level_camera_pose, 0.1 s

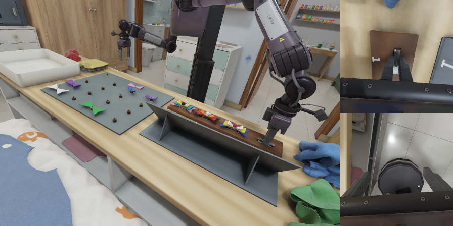R -297 322 1231, 0 100 0, 23 0 97, 110. L 385 343 432, 0 100 0, -56 0 -83, 11. Base. Camera 1157, 6 53 85, 99 -12 0
R426580558500600500523500597110 L596586358500600500444500417011 B500500500

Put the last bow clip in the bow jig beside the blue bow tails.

L596586358500600500444500417025
